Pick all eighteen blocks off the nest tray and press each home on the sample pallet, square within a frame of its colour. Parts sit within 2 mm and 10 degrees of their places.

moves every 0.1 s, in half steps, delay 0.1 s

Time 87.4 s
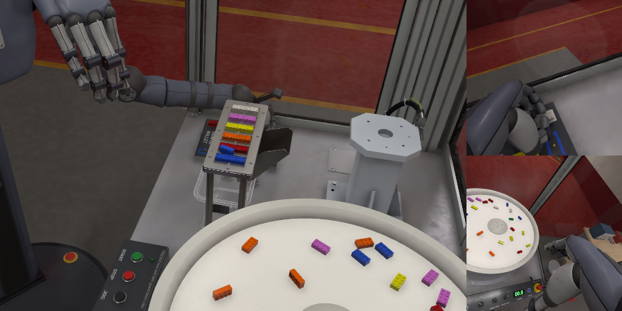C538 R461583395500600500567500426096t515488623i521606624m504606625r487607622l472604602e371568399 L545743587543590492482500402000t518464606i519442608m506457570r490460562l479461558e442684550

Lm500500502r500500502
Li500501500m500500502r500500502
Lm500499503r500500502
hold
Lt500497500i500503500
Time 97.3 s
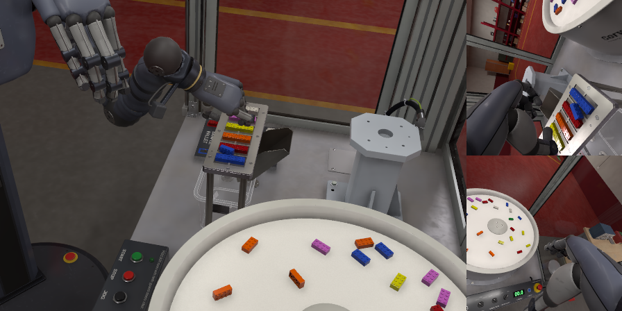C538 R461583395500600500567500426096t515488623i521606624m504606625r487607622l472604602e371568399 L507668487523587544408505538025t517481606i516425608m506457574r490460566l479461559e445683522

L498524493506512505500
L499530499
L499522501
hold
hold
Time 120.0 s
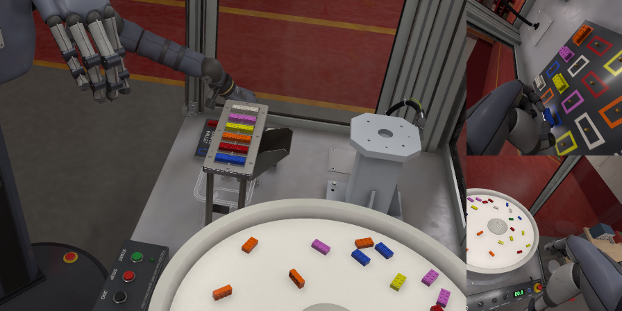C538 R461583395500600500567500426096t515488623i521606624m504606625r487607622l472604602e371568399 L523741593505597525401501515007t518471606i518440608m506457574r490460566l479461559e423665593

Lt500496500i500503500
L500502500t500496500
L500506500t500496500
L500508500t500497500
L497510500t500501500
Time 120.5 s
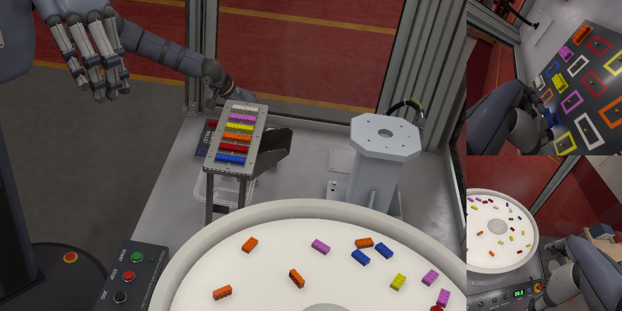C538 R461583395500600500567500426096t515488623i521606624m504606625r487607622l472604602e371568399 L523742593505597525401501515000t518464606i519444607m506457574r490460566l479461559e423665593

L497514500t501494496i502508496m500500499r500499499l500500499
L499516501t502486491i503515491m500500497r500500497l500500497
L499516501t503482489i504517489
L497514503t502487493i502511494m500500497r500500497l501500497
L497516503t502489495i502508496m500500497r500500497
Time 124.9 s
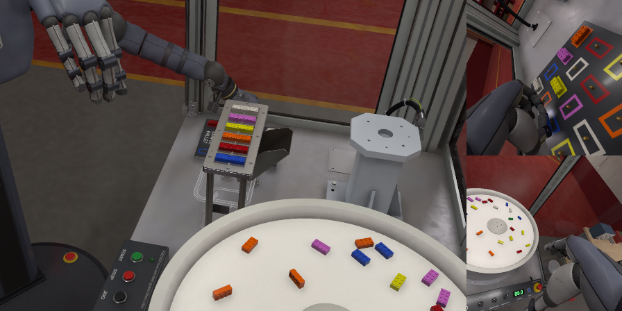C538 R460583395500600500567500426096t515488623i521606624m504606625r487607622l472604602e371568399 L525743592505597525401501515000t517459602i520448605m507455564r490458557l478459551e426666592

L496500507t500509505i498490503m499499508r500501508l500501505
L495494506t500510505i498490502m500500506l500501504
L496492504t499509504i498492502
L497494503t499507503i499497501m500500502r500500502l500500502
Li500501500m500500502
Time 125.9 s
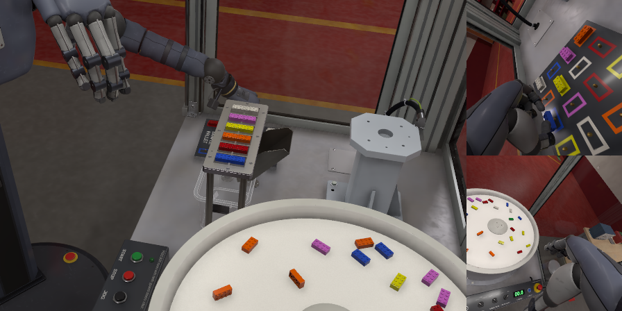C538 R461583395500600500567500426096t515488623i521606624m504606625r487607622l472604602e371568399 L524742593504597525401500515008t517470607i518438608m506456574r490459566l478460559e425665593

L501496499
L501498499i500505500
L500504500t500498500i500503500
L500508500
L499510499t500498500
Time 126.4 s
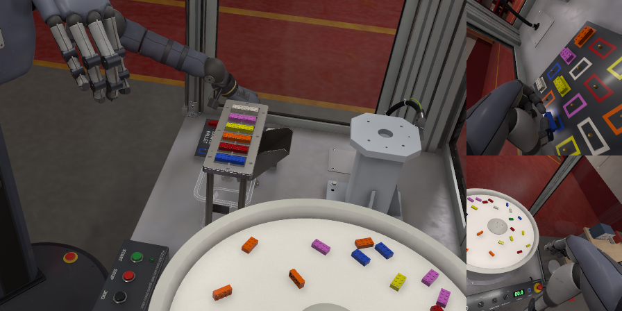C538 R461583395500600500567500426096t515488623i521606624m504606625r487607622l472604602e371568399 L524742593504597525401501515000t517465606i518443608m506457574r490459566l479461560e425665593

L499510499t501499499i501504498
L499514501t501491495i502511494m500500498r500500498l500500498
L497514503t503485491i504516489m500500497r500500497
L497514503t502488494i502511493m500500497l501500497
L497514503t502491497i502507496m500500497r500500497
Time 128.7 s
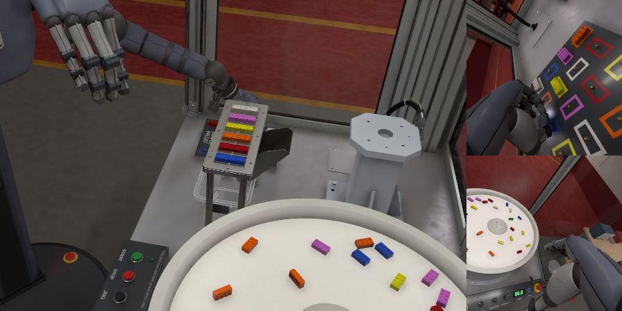C538 R461583395500600500567500426096t515488623i521606624m504606625r487607622l472604602e371568399 L525743592504597525401500516000t518460603i519445606m507456569r490459561l479461556e426666592

L497496503t499506504r500500502
Lm500500502l500500501
Lt500503502i499500500m500500501
Lt500502501i500501499m500500501
hold
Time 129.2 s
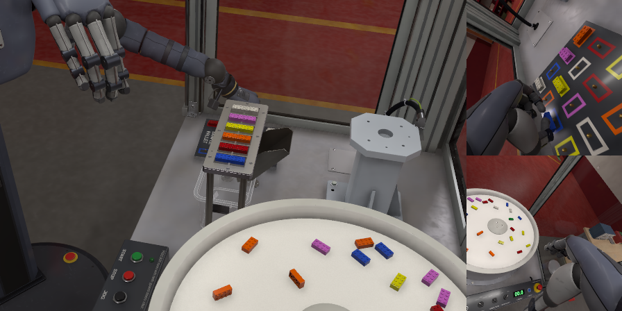C538 R461583395500600500567500426096t515488623i521606624m504606625r487607622l472604602e371568399 L524742592504597525401500515003t517466607i518440608m506456573r490460566l479461560e425665593

L495502503t500498499i500503499
L489500503t501489494i502510495m500500498r500500498l500500498
L483498504t502481488i503517489m500500497r500500497
L483496504t503477484i504519486m500500497r500500497l501500497
L486500504t503483489i503514491m500500497r500500497l501499497
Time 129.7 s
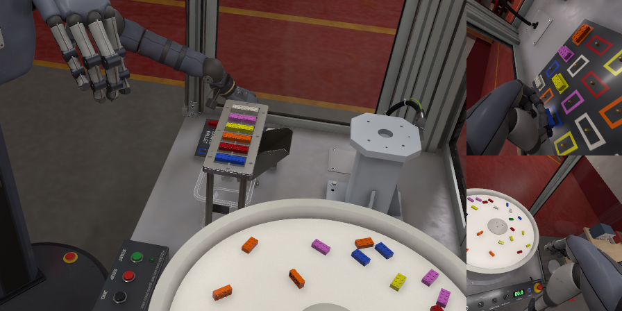C538 R461583395500600500567500426096t515488623i521606624m504606625r487607622l472604602e371568399 L522742593504597525401500515000t518459603i520448604m506456572r490460564l478461558e423665593

L494504500t499506503i498497504m500500503r500500503l500500502
L499508499t500505503i499496504m500501503r500500502l500500502
L500510500r500500502
L499510501i499496502m500499502r500500502l500500501
L499514501t500501501i499496502m500499501
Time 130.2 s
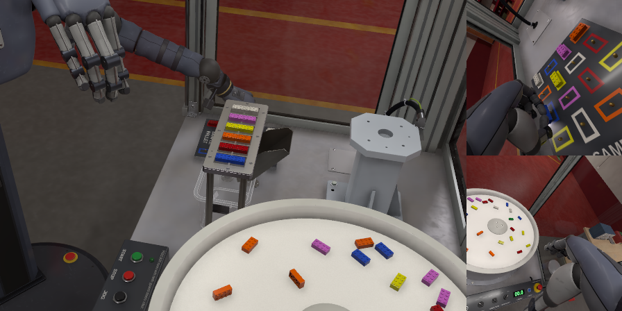C538 R461583395500600500567500426096t515488623i521606624m504606625r487607622l472604602e371568399 L521742593504597525401501515000t518462606i519446607m506457573r490460565l479461558e422665594

L499518501i499496502
L499520501
L497522503t500501502i499496503
L497522506t501499500i500499501r500500499
L497524506t501495498i500504499m500500497r500500497l500500498
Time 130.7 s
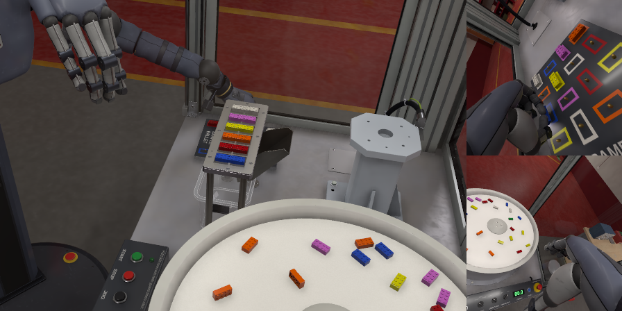C538 R460583395500600500567500426096t515488623i521606624m504606625r487607622l472604602e371568399 L521743592505597525401501516000t517461604i519445606m506456574r490460566l479461559e422666593

L497526506t502491496i502509496
L496526507t502490496i502509496m500500497r500500497l501500497
L493526507t502491497m500500497r500500497
L495526509t502492497i500506498m500500497r500500497l501499498
Lt502493498m500500497r500500497l500500498
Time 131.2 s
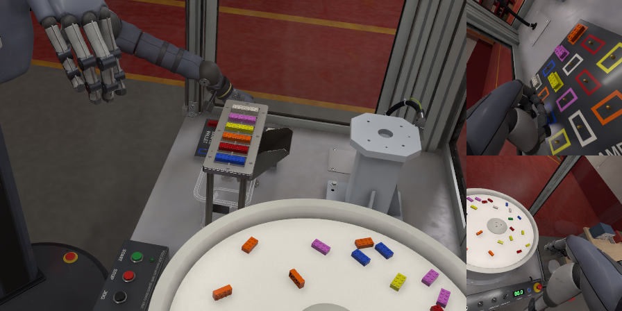C538 R460583394500600500567500426096t515488623i521606624m504606625r487607622l472604602e371568399 L521743592505597525401501516000t517459603i520448604m506456570r490460562l479461556e423666592

Lt502494498i501505499m500500497r500500497l500500498
Lt502494499m500500497l500500498
Lt502495499m500500497r500499498l500499498
Li500504500m500500497l500499498
Lm500499498r499499498
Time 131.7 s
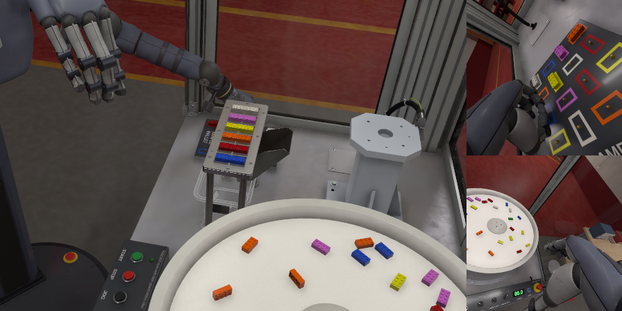C538 R460583394500600500567500426096t515488623i521606624m504606625r487607622l472604602e371568399 L521743592505597526401501516000t517459603i520448604m506456565r491460558l479460553e423666592

Lr499499499l500499499
L503506503500500500500m500499499r499499499l500499499
Lr500498499
Lt502494498i500505499
Li500504499
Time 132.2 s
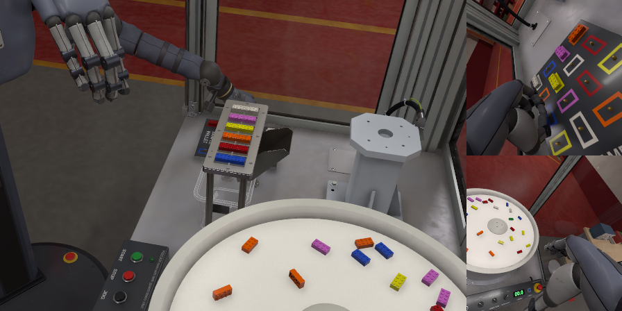C538 R461583395500600500567500426096t515488623i521606624m504606625r487607622l472604602e371568399 L522743592506596526401502516000t517459604i520448605m506455563r490458556l478458551e422666592

hold
L497512506t501497499i500501500
L493524510499500504500t502499500
L491532513t501500501i499499501
L489532515m500500502r500500501l500500501
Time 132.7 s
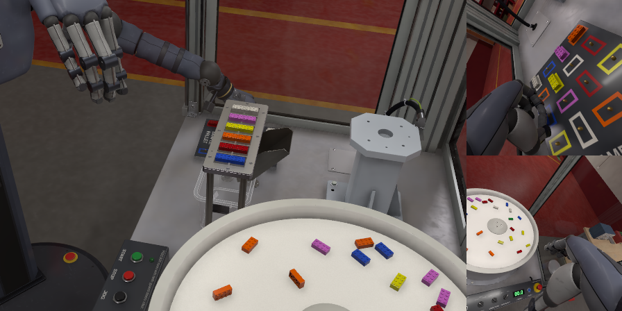C538 R460583395500600500567500426096t515488623i521606624m504606625r487607622l472604602e371568399 L522743592506597525401501516000t517459603i520448604m506455563r490457556l478458551e423666592

Lt501499502r500500502l501501502
L494530516500498506500t502497501i500503501l501501501
Lt502494499i501505499r499500500
Lt502493498i501506499m500500499r500500499l500499499
Lr500500498
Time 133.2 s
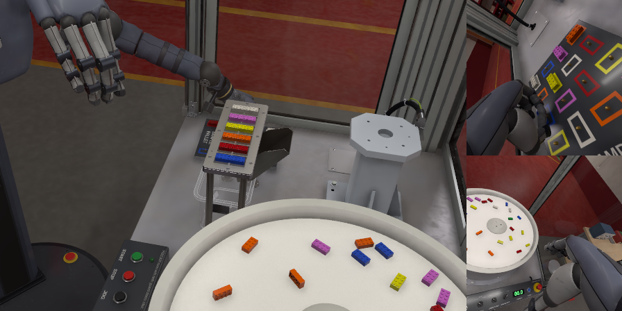C538 R459583394500600500567500426096t515488623i521606624m504606625r487607622l472604602e371568399 L521744592505597525401501516000t517459603i520447604m506455564r490458558l479459552e423666592

L494526516t502493499
L494520516t502497501i500502501m500501503r500501502l500500501
L494514516t501503503i499497503m500502507r500501504l501502505
L494508516500498503500t501506504i499494504m500500507r500501505l501502507
L492502515m500500506r500501504
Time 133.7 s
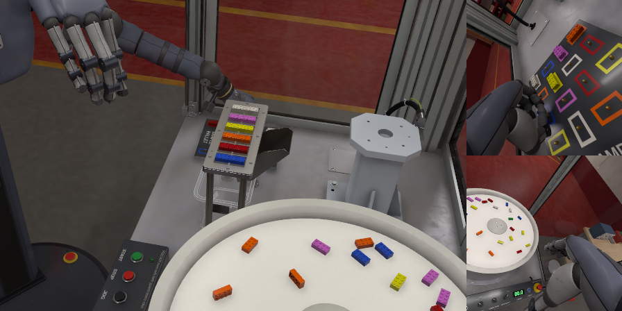C538 R460583394500600500567500426096t515488623i521606624m504606625r487607622l472604602e371568399 L521744592504597525401500516000t517459603i520447604m506457568r490459560l479460555e423666593

L494500513t500507504i498494504m500500505l500501504
L500494503t500503501i499498501r500500502l500500501
L501494499t500501500r500500502l500500501
R497502495 L501496496r500500502
Lr500500502
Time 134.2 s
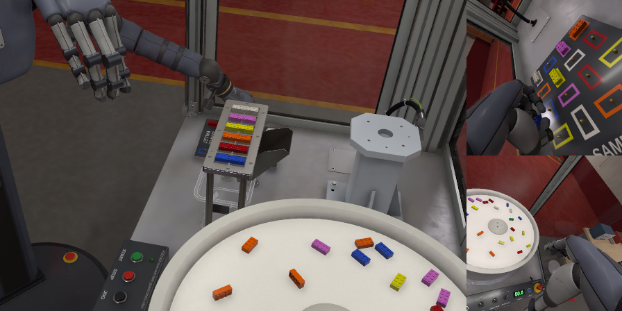C538 R461583395500600500567500426096t515488623i521606624m504606625r487607622l472604602e372568399 L520743594503597525401500515001t518465607i518441608m507457574r490459564l479461559e422665594

hold
L503500500i500501499
R503500503 L507498498t500492496i501508496m500500498r500500499l500500499
L513494498t500497500i500503500m499500500r500501501l500501500
L515492495t501492496i501507497m500500499r500500499l500500499
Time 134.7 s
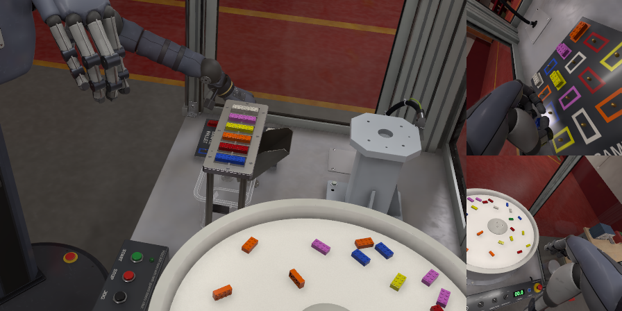C538 R461583395500600500567500426096t515488623i521606624m504606625r487607622l472604602e371568399 L522743593503597525401500515000t518461605i519445606m507457573r490459565l478461559e423665594

R499500499 L515492495t500504502i500498502r499500500
L508500497t500500499i500503499r499500500
L503506500t499502502i499497502m500500501r500500501l501500501
L500510500
L500510500
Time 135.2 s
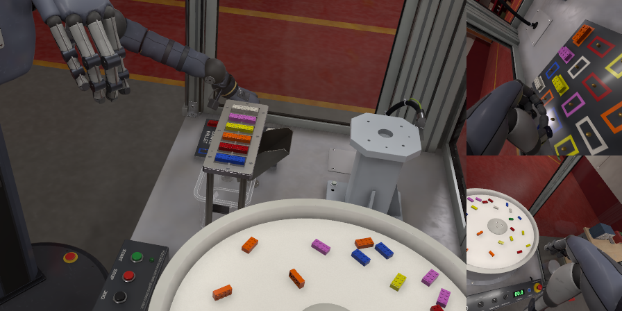C538 R461583395500600500567500426096t515488623i521606624m504606625r487607622l472604602e371568399 L524742593503597525401499515000t517461605i519445607m507457573r490460566l479461559e425665593

L500510500
L500508500
L497508500
L497508500
L499508501t501501501
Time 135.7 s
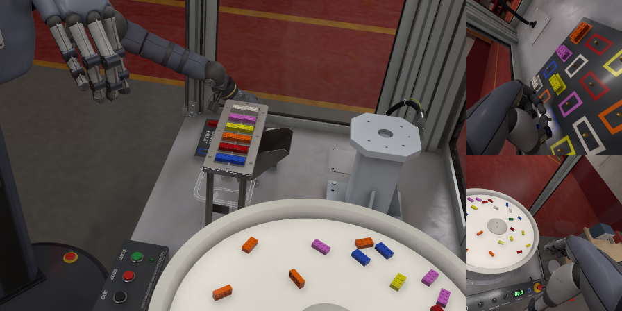C538 R461583395500600500567500426096t515488623i521606624m504606625r487607622l472604602e371568399 L524744592504597525401500515000t517461605i519444608m507457574r490460566l479461560e426666592

L499510501
L499510501500500500500t501502502
L499512501
L499514501t501503503
L499516501
Lt501503504
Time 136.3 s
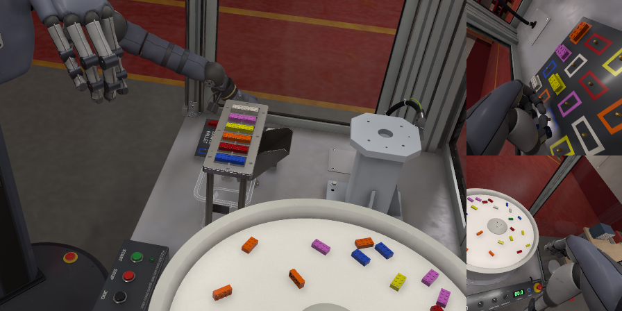C538 R460583395500600500567500426096t515488623i521606624m504606625r487607622l472604602e371568399 L524745592504597525401500516000t517461604i519444608m507457574r490460566l479461560e426666592

Lt501504505
Lt502504505
hold
Lt502504505
Lt502504506
L497514503t503507506i500498500
L497510503t503508506
L497504503t503509505
L496498502
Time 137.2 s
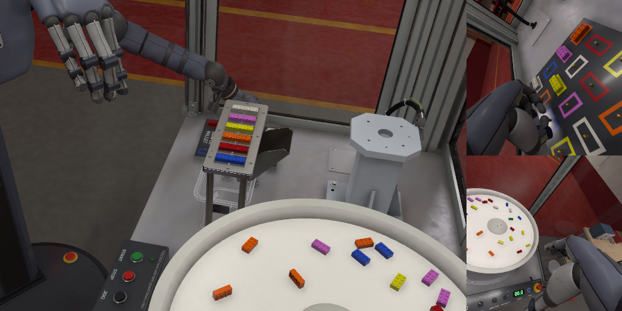C538 R460583395500600500567500426096t515488623i521606624m504606625r487607622l472604602e371568399 L525744592504597525401500516000t518462606i519442608m507457574r490460566l479461560e426666592

L496492502t502508504
L496492502t500506503
L499492501t499499499
Lt498495497
Lt498495496
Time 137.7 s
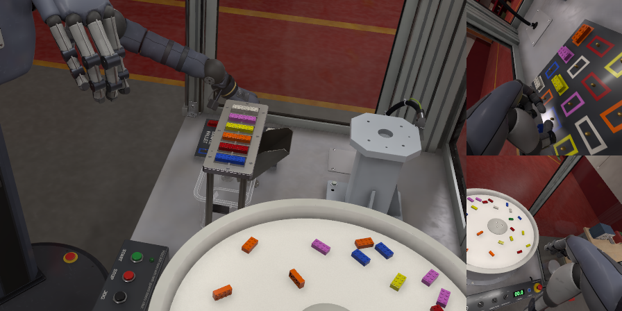C538 R461583395500600500567500426096t515488623i521606624m504606625r487607622l472604602e371568399 L524742593504597525401500515005t519469610i519442608m507457574r490460566l479461560e425665593

hold
hold
L494494500t500497500i500502500
L490490502500500497500t500497500
L490498502t500497500
L494506500t500496497i501506497m500500499r500500499l500500499
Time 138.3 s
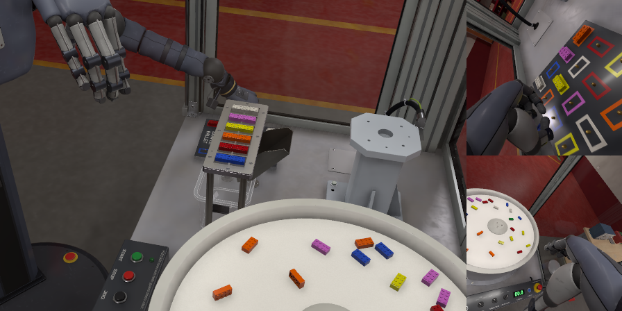C538 R461583395500600500567500426096t515488623i521606624m504606625r487607622l472604602e371568399 L523741593504597525401500515000t518464607i519443608m507457574r490460566l479461560e424665594

L499510499t500499500i500501500m500499500r500501500l500501500
L500510500t501497498i501504498m500500499r500500499l500500499
L500510500t500501501i500498501m500500501r500500501l500500501
L500508500
L500508500
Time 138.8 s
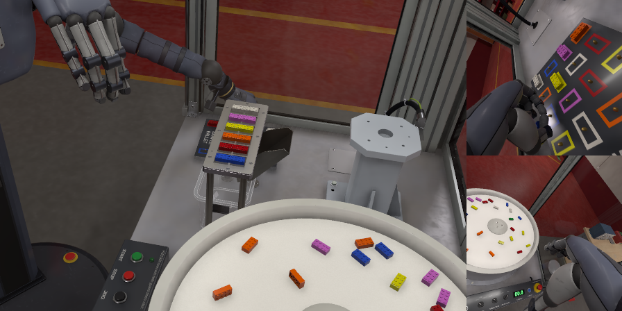C538 R461583395500600500567500426096t515488623i521606624m504606625r487607622l472604602e371568399 L523743593505597525401501515000t518460605i519447607m507457573r490460565l479461559e423666593

L500508500
L500506500
L500504500
L500504500
L500504500
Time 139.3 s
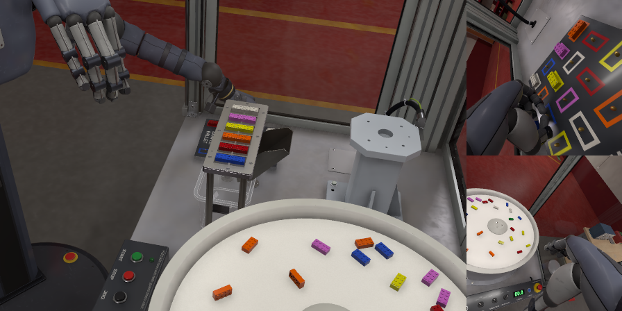C538 R461583395500600500567500426096t515488623i521606624m504606625r487607622l472604602e371568399 L523745593505597525401501515000t518462606i519445608m507457574r490460566l479461560e424666592

L500504500
L500504500
hold
Li499499501
hold
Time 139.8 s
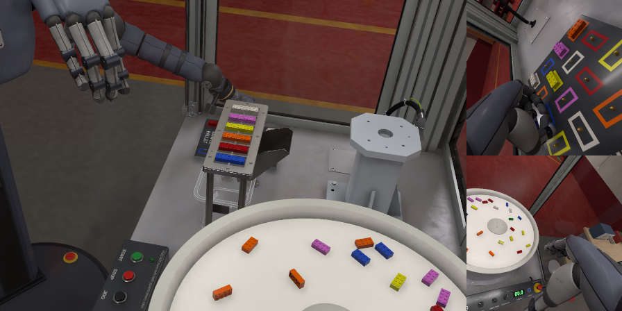C538 R461583395500600500567500426096t515488623i521606624m504606625r487607622l472604602e371568399 L523746593505597525401501515000t518462606i519445607m507457574r490460566l479461560e424667592

hold
L499496501t499508500i498491501
L499486501t499514501i497484501
L500472500i498487500
L500462500t500505500i499496499
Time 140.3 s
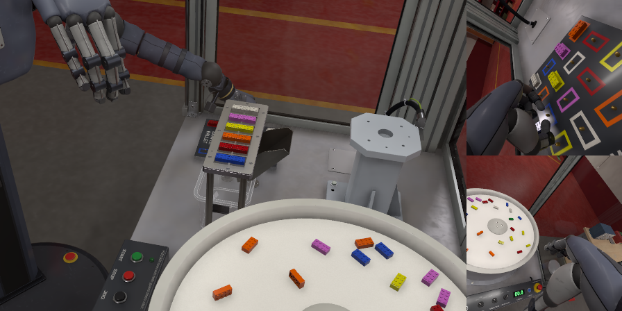C538 R461583395500600500567500426096t515488623i521606624m504606625r487607622l472604602e371568399 L522744593505597525401501515012t517472607i517433608m507457574r490460566l479461560e424666592

L500456500i500501499
L500458500
L500474500t500499500i500501500
hold
hold
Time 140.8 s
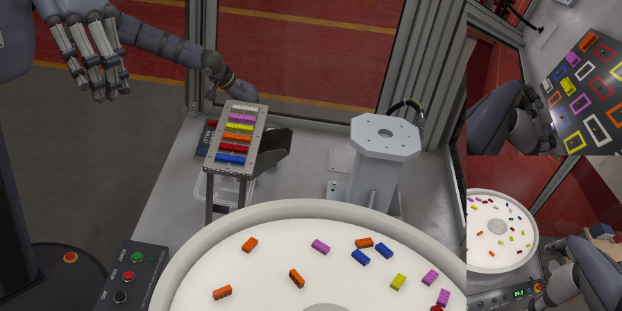C538 R461583395500600500567500426096t515488623i521606624m504606625r487607622l472604602e371568399 L523735593505597525401501515014t517474607i517432607m507457574r490460566l479461560e422663596

hold
L501510517511502499500
L503518535523504499500t501496499i501504499m500500499r500500499l500500499
L505524542528504496500t500499500i500502500m499500500
L506522541528504496500t501494498i501506498m500500499r500500498l500500499
L501516525t500501500i500499500m500500501r500500501
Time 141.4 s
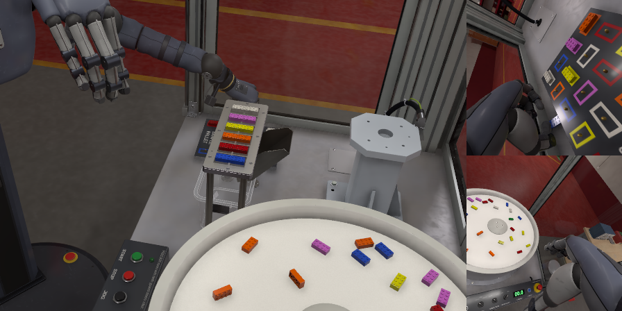C538 R461583395500600500567500426096t515488623i521606624m504606625r487607622l472604602e371568399 L524738599507592538402500517011t517471606i518435607m506457574r490460566l478461559e422665594

L500504508506502500500i500498501r500500501
Ll500500501
hold
L501502501501500499500l501500501
L501512501510502498500
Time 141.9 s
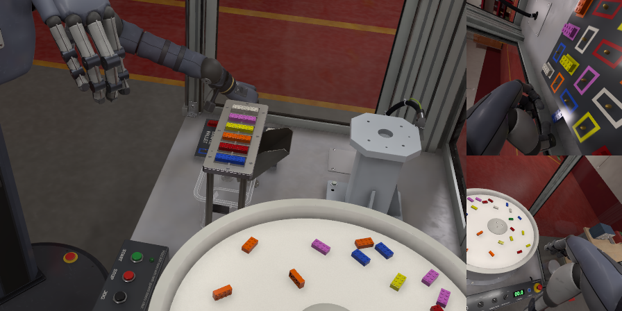C538 R461583395500600500567500426096t515488623i521606624m504606625r487607622l472604602e371568399 L524740603508589544402500519012t517472606i518434608m506457575r490460566l478461560e423666592

L500522500517502496500
L499530499513502498500
L500528497
L500522500
L500518500
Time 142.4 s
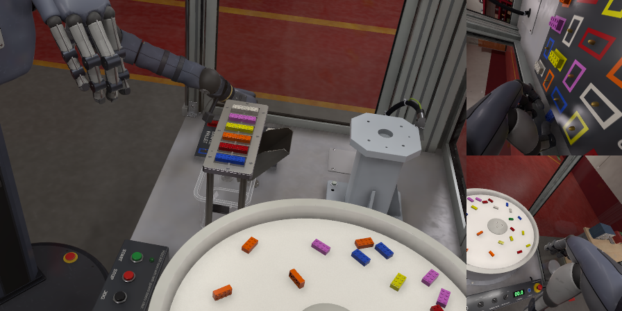C538 R461583395500600500567500426096t515488623i521606624m504606625r487607622l472604602e371568399 L524745603511585552402500520012t517472606i518434608m506457575r490460566l479461560e423671587

L500512500
L499508499
hold
hold
L500500500
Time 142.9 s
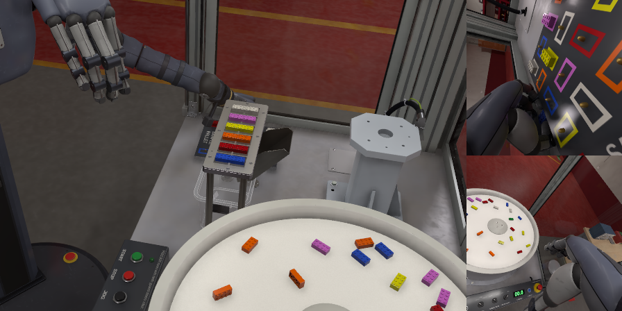C538 R461583395500600500567500426096t515488623i521606624m504606625r487607622l472604602e371568399 L524748603511585552402500520012t517472606i518434608m506457575r490460566l479461560e423672585

hold
Lt500496501i500504500
Li500505500
Lt500496500i500505500
Li501505500
Lt500498500i501505500
Lt500501500i500501500
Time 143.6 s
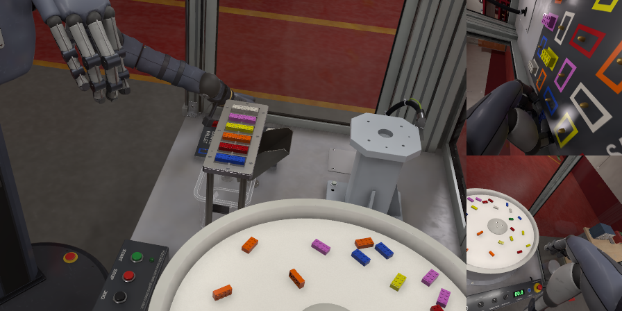C538 R461583395500600500567500426096t515488623i521606624m504606625r487607622l472604602e371568399 L524748603511585552402500520005t517468607i518439608m506457575r490460566l479461560e423672585

Lt500499498i500503497m500500499r500500499l500500499
Lt501495497i501506496m500500497r500500497l500500497
Lt501493496i501507496
Lt501496498i501504498m500500497r500500497l501500497
Lt500497499i501504499m500500497r500500497l501500497
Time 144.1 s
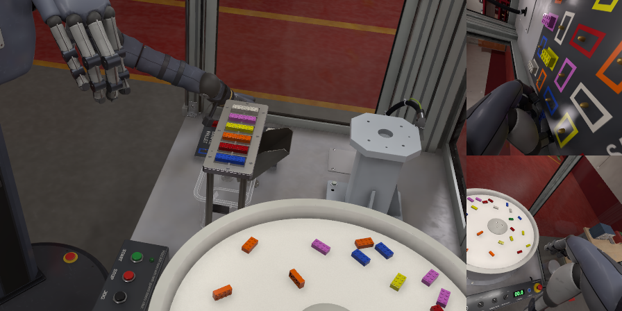C538 R461583395500600500567500426096t515488623i521606624m504606625r487607622l472604602e371568399 L524748603511585552402500520004t518467606i518440607m506457572r490460564l479461557e423672585

Lm500500497r500500497
Lm500500497r500500497l500500498
Li501505498m500500497r500500497l500499498
Lt500496498i501506497m500500497
Lt500495498i501507497m500500497r500499498l500499498
Lt500494497i501508496m500500497
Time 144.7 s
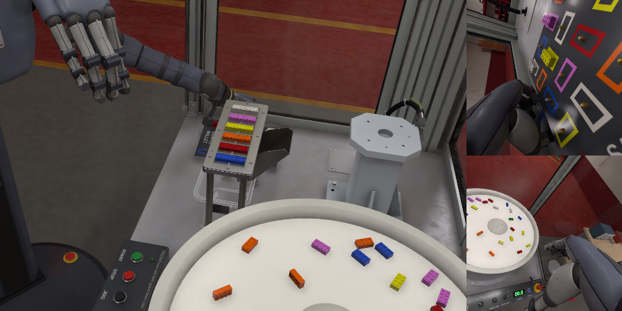C538 R461583395500600500567500426096t515488623i521606624m504606625r487607622l472604602e371568399 L524748603511585552402500520003t518467606i519440608m506457566r490460559l479460553e423672585

L500494500t500493497m500499498r500499498
L500486500t500496498i501506497m500499498l500499499
L500474500t500498499i501504498m500499499r499499499
L500466497m500499500r499498500
L498458482m500500501
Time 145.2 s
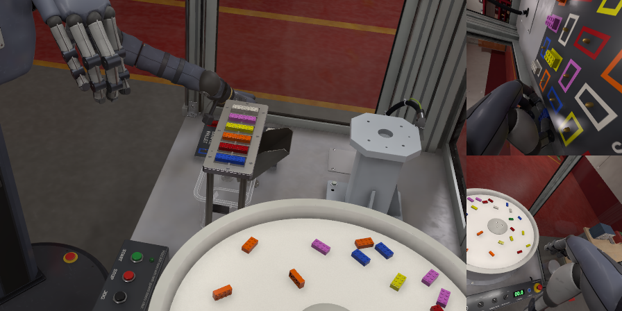C538 R461583395500600500567500426096t515488623i521606624m504606625r487607622l472604602e371568399 L524746603511585552402500520004t518467606i518440608m506456563r490459557l478459551e423671587

L495458466l500500501
L494474473
L498490490
hold
hold
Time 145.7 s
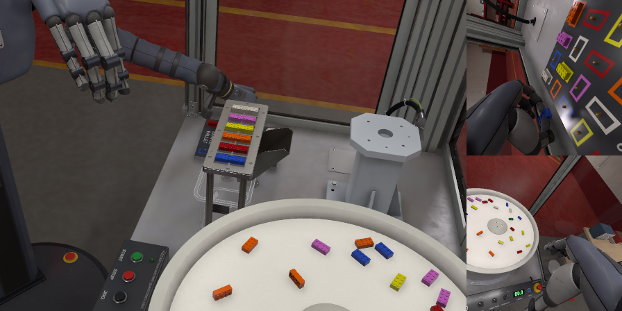C538 R461583395500600500567500426096t515488623i521606624m504606625r487607622l472604602e371568399 L523738598511585552402500520004t518467606i518440608m506456564r490457557l478459552e420670588

L501500499497492500500
L500496497496484499500
L500492494496474496500
L501490493496468496500
L501488490497466497500i501505498
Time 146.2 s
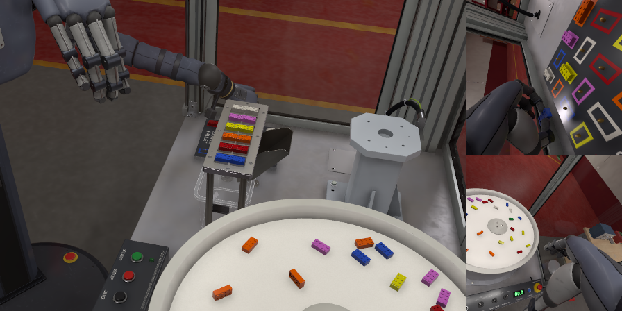C538 R461583395500600500567500426096t515488623i521606624m504606625r487607622l472604602e371568399 L523737598506586550400501510004t518467606i518440608m506456564r490457557l478459552e420673584

L501488490497464497500
L501490490497464497500
L501488490500464497500i500504498
L500488492500466497500
L500488492497466497500t500497498
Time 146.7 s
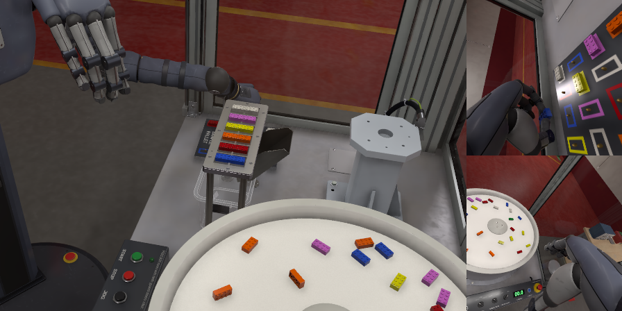C538 R461583395500600500567500426096t515488623i521606624m504606625r487607622l472604602e371568399 L523734595492588547403504477004t518467606i518441608m506456564r490457557l478459552e423681572

L500490494497464497500t500498499
L500492494497464500500
L500492494497466500500
L500490494497466500500
L500492497497464500500
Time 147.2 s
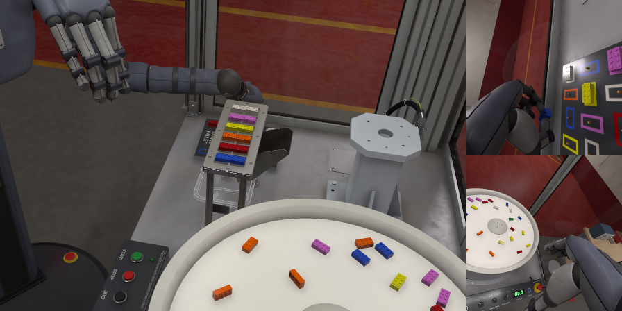C538 R461583395500600500567500426096t515488623i521606624m504606625r487607622l472604602e371568399 L522732593480589540415504447004t518467606i518441608m506456564r490457557l478459552e431684562

L500492497496464499500
L500494497497466500500
L500496497496466502500
L501496499497466503500
L500496500497464503500
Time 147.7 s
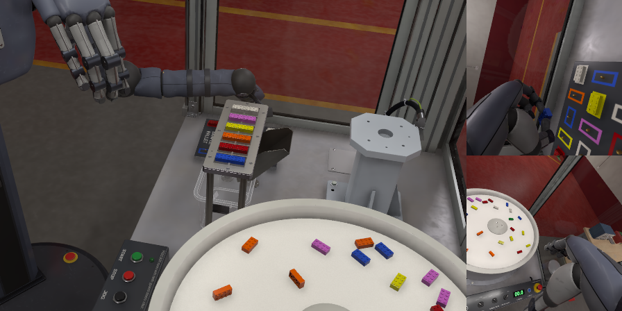C538 R461583395500600500567500426096t515488623i521606624m504606625r487607622l472604602e371568399 L522730592468591528437502423004t518467606i518441608m506456564r490457557l478459552e440683554

L500498500499464504500
L501500501500466506500
L501502501502466507500
L501502501502466507500
L501504501502470507500
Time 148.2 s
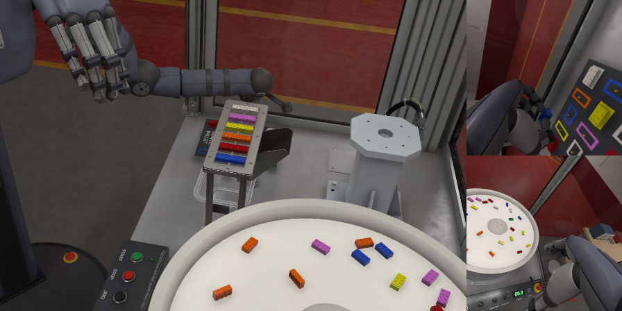C538 R461583395500600500567500426096t515488623i521606624m504606625r487607622l472604602e371568399 L521730591457589515465499406004t518467606i518441608m506456564r490457557l478459552e453679550

L501506501503476505500
L500518500503486505500
L499528499
L499520501500500500500
hold
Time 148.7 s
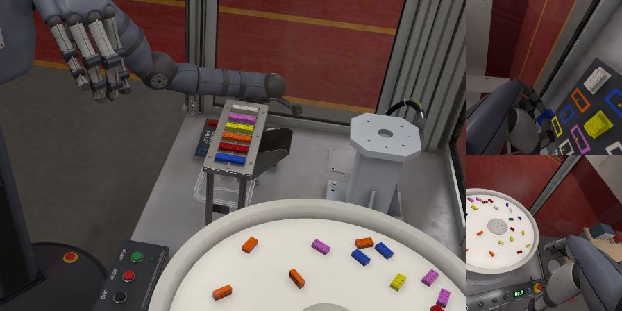C538 R461583395500600500567500426096t515488623i521606624m504606625r487607622l472604602e371568399 L521734591451587509482500402004t518467607i518441608m506456564r490457557l478459552e463672548

L500500500
hold
L500500500500500497500
L500504500495500490500
L499508501490500481500
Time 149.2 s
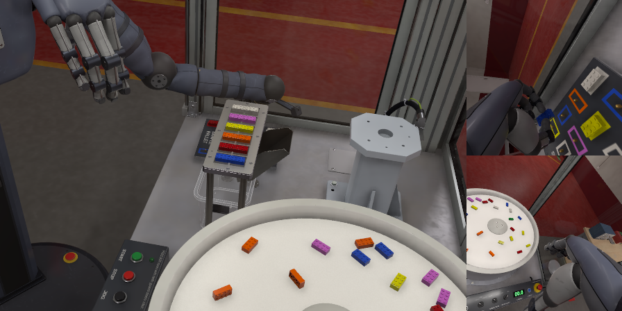C538 R461583395500600500567500426096t515488623i521606624m504606625r487607622l472604602e371568399 L522735591453588508482500402004t518467607i518441608m506456564r490457557l478459552e463673548

L496510502489498477500
L496508502487498475500
L497510503487498475500
L497510503489498477500
L496510502487498478500
